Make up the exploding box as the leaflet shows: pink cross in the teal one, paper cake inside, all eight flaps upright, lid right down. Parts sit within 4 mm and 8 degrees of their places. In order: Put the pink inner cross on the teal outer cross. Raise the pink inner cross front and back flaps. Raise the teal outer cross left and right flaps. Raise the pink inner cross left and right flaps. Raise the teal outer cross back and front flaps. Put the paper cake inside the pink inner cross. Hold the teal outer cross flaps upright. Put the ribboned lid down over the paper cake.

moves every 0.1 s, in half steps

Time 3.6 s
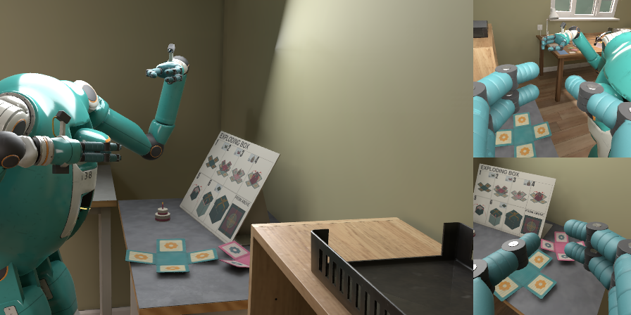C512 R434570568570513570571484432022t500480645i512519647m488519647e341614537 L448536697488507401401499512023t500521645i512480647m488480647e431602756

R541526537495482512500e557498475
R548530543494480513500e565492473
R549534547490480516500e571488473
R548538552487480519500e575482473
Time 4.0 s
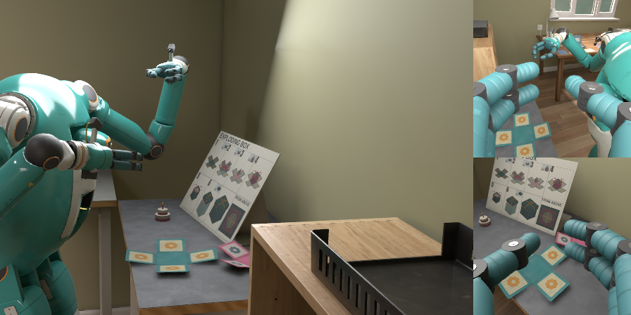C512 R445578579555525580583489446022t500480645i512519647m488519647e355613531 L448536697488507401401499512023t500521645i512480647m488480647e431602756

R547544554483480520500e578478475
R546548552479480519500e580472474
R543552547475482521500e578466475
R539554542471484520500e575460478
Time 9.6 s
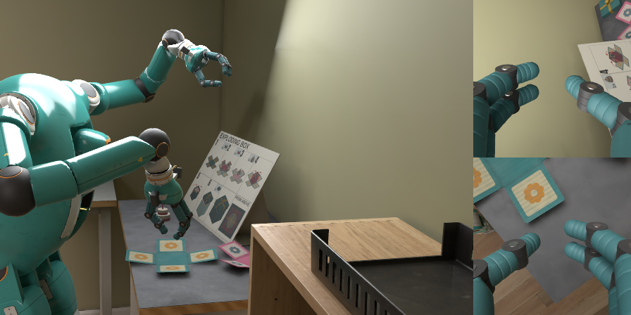C512 R466618583512593535594500466022t500480645i512519647m488519647e400580519 L492537698566547442440580496023t500521645i512480647m488480647e420555782

L447546511485488576500e509490495
L442540510489490571500e509492495
L439530512493492563500e507494496
L441524513496494558500e507496496
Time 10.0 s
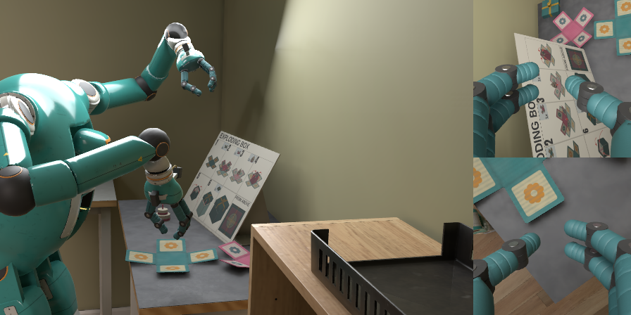C512 R466618583512593535594500466022t500480645i512519647m488519647e400580519 L478546701540570441409539485023t500521645i512480647m488480647e422553781

L443514512498494551500e507494496
L449510512501496542500e507494496
L455508510503498535500e507496496
L463502510503498528500e505496496
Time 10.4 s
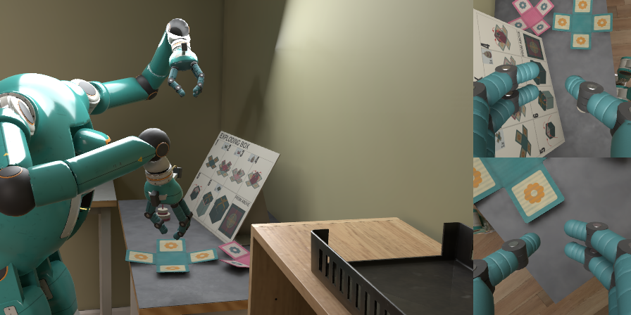C512 R466618583512593535594500466022t500480645i512519647m488519647e400580519 L467548703519579442402511482023t500521645i512480647m488480647e423552780

L471502509503498522500e503496497
L479502507502500518500e504498499
L487500504501500510500e502498499
L494500502501500504500
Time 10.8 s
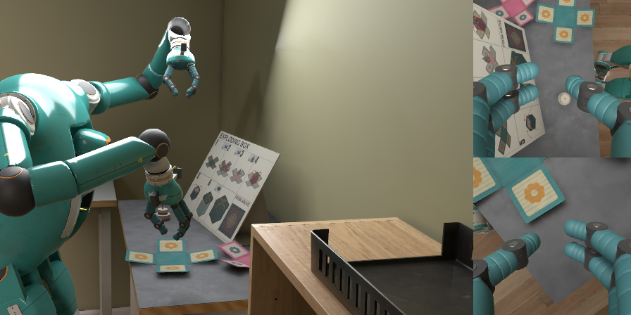C512 R466618583512593535594500466022t500480645i512519647m488519647e400580519 L463548705511582443402500482023t500521645i512480647m488480647e423552780

hold
hold
hold
hold
B499501494
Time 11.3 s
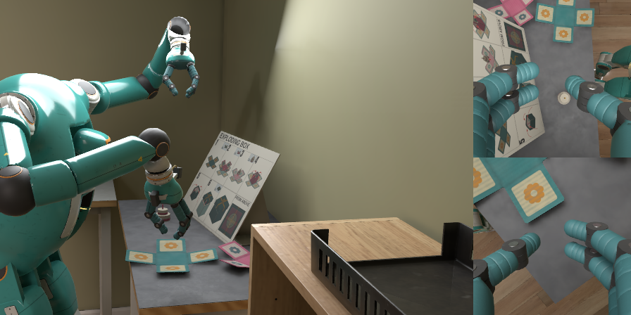C512 R466618583512593535594500466022t500480645i512519647m488519647e400580519 L463548705510582444402500482023t500521645i512480647m488480647e423552780

B497504479
B495507461
B493509447
B492510440
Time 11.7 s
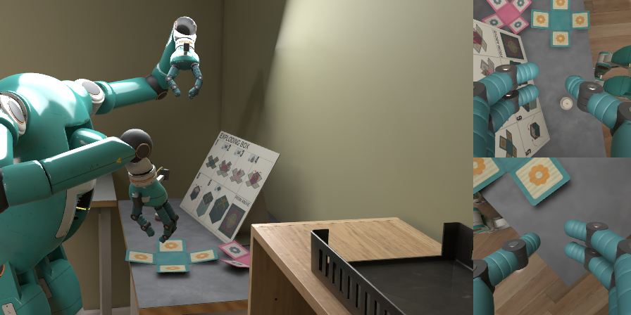C512 R457618576516593534590500457022t500480645i512519647m488519647e384580519 L466548697504582443400500492023t500521645i512480647m488480647e434552776

B492511438
B493510443
B494508454
B496506469
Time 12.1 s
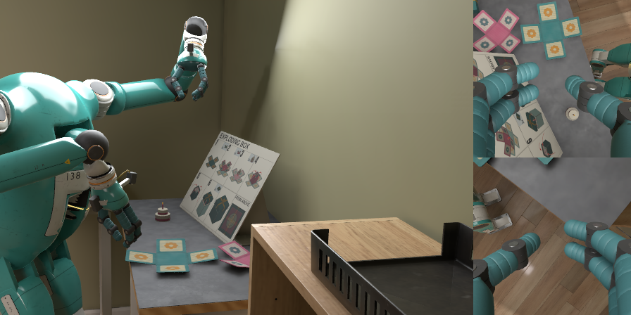C512 R440618567522593531581500442022t500480645i512519647m488519647e359580523 L470548685495582443400500509023t500521645i512480647m488480647e452552767

B498503487
hold
hold
hold
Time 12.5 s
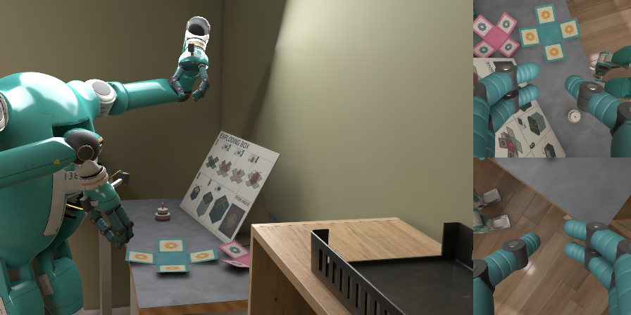C512 R438618566522593530580500440022t500480645i512519647m488519647e355580524 L470548683493582443401500511023t500521645i512480647m488480647e454552766

hold
hold
L508524487502504493500
L519550473506508485500
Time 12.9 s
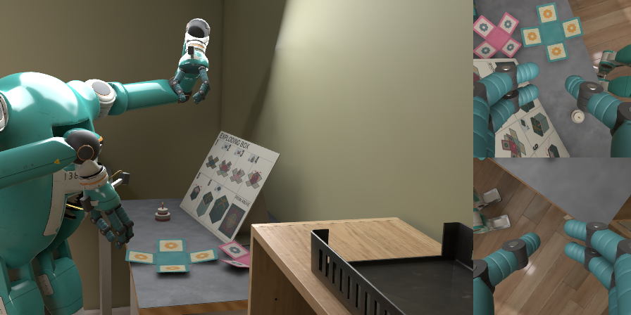C512 R438618566522593530580500440022t500480645i512519647m488519647e355580524 L471552681495583444401503514023t500521645i512480647m488480647e454552766

L525574460508510480500
L529584455509512476500
L531590452509512476500
L533592452509512476500
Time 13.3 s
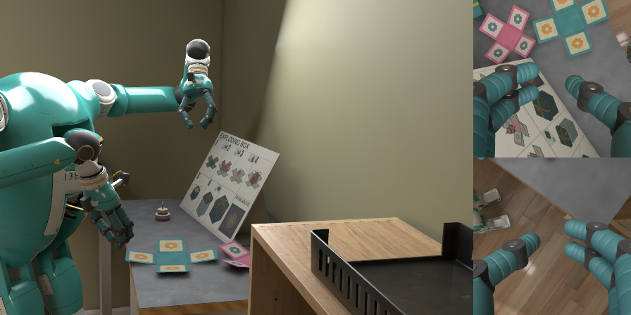C512 R438618566522593530580500440022t500480645i512519647m488519647e355580524 L478570671505587450404518523023t500521645i512480647m488480647e458560761

L532592450508514474500
L530592450510514474500
L531592452510512474500
L531590452508512474500
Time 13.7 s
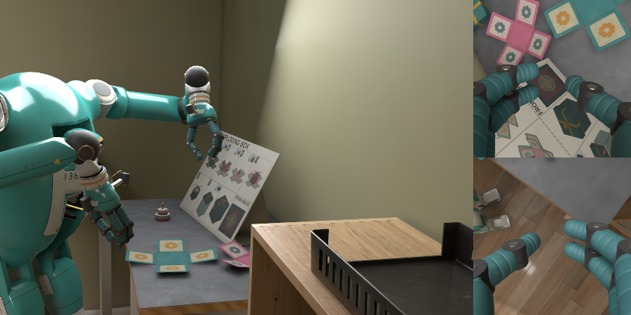C512 R438618566522593530580500440022t500480645i512519647m488519647e355580524 L485591661517588456412534534023t500521645i512480647m488480647e462569754

L531590452508512474500
L533592452508512474500
L533592452508512474500
L533592452508512474500
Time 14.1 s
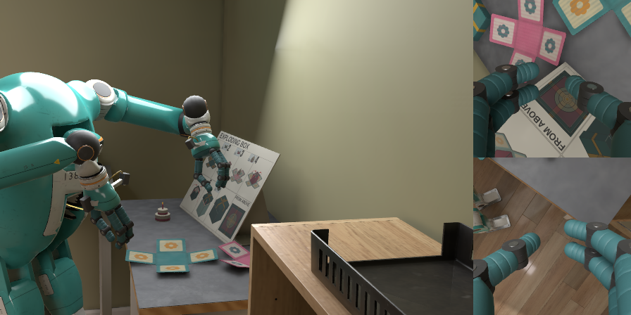C512 R438618566522593530580500440022t500480645i512519647m488519647e355580524 L492611650529587460424547546023t500521645i512480647m488480647e464579746

L531590452508512474500
L531590454509512476500
L526574462508510479500
L519552473505506484500
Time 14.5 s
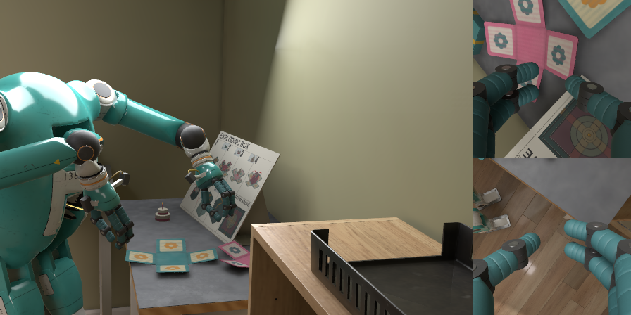C512 R438618566522593530580500440022t500480645i512519647m488519647e355580524 L498628641540583462437555555023t500521645i512480647m488480647e464589737

L511526488
L503510497
L503502501500500500500
hold
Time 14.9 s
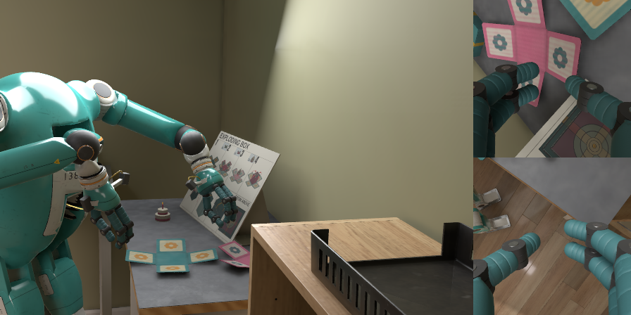C512 R438618566522593530580500440022t500480645i512519647m488519647e355580524 L499630640541583462439556556023t500521645i512480647m488480647e464591735

hold
L504526499
L506554500
L506568500
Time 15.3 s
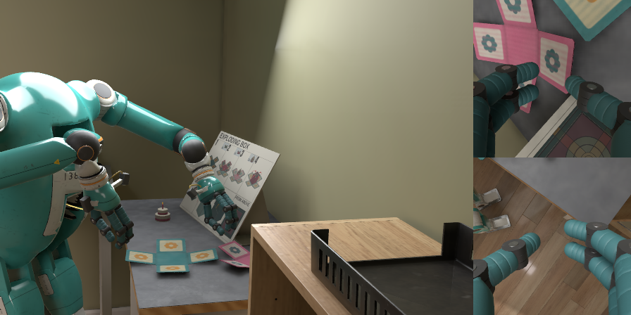C512 R438618566522593530580500440022t500480645i512519647m488519647e355580524 L500638640541583462438556556023t500521645i512480647m488480647e462594735

L508564498
L510546492
L515526487
L520510483
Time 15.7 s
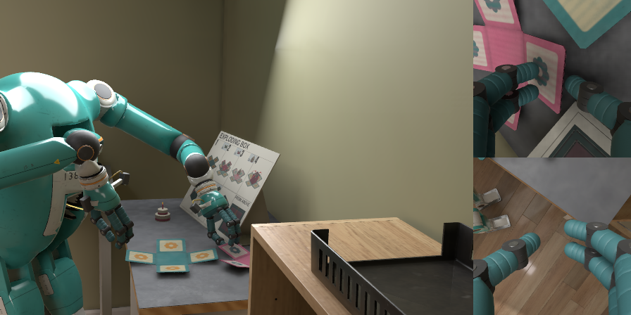C512 R438618566522593530580500440022t500480645i512519647m488519647e355580524 L502647638541583462439556556023t500521645i512480647m488480647e461598733

L520502483t500496500i500504500m500504500
L515494487t500495500i500505500m500505500
L510490491i500505500m500505500
L506486494t500495500i500505500m500505500
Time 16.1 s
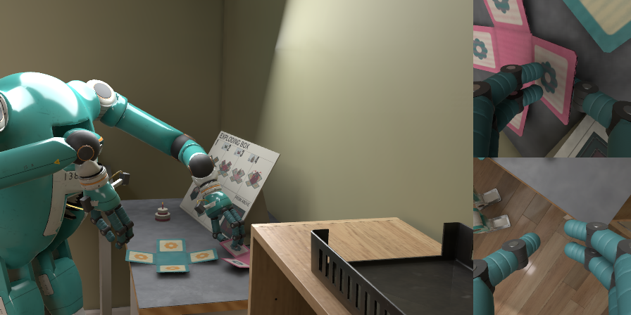C512 R438618566522593530580500440022t500480645i512519647m488519647e355580524 L505645636541583462439556556014t500516645i512485647m488485647e462598730

L506488494t500495500i500505500m500505500
L507488496t500495500i500505500m500505500
L504488494t500495500i500505500m500505500
L504488494t500495500i500505500m500505500
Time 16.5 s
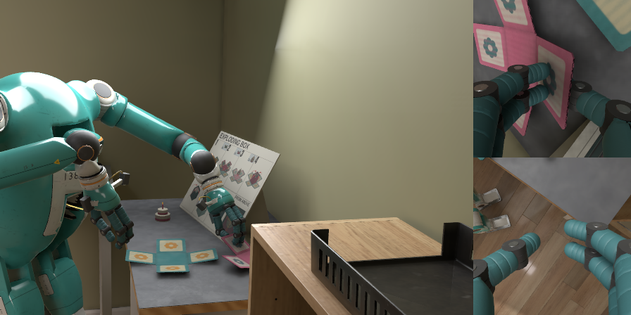C512 R438618566522593530580500440022t500480645i512519647m488519647e355580524 L506643635541583462439556556003t500510645i512490647m488490647e463596729

L504490494t500495500i500505500m500505500
L503494497t500499499i500501499m500501499
L502496499t500496498i500503498m500503498
Lt500493496i500506497m500505497
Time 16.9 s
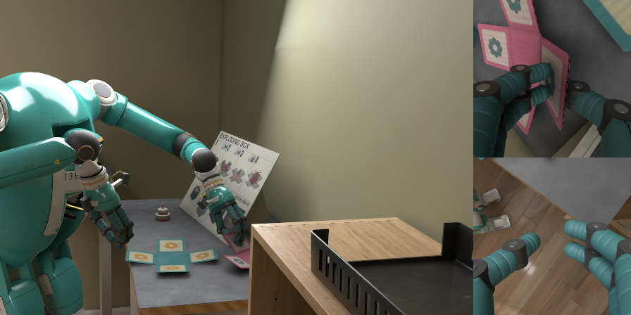C512 R438618566522593530580500440022t500480645i512519647m488519647e355580524 L507641634541583462439556556000t500509645i512492647m488492647e463596728

Lt500492496i500507497m500507497
hold
hold
R503500501 L500496500
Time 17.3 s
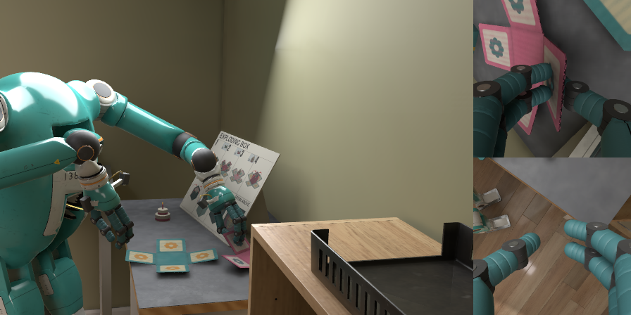C512 R438618566522593530580500440022t500480645i512519647m488519647e355580524 L507641634541583462439556556000t500508645i512492646m488492646e463596728

R510504505496496501500 L500474500
R518508511492492502500 L500446500e515468501
R529510518491486505500 L500424500
R537514522489482506500 L496416501
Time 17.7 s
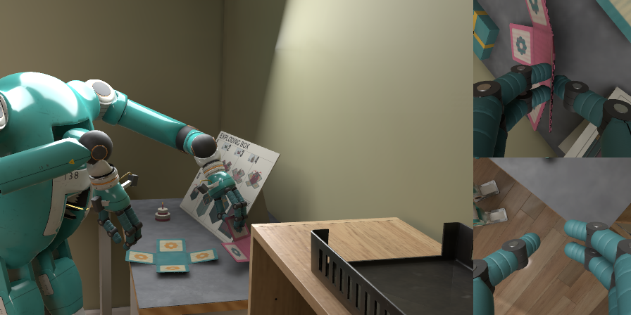C512 R443620569518595527585499447022t500480645i512519647m488519647e362581526 L507628634542583462439556555000t500507644i512492646m488493646e466590728

R542516524487482506500 L478424505499508498500
R543516524485482505500 L459440509497518497500
R544516526485480505500 L439470513492528496500
R542516526485480505500 L425500516492534496500
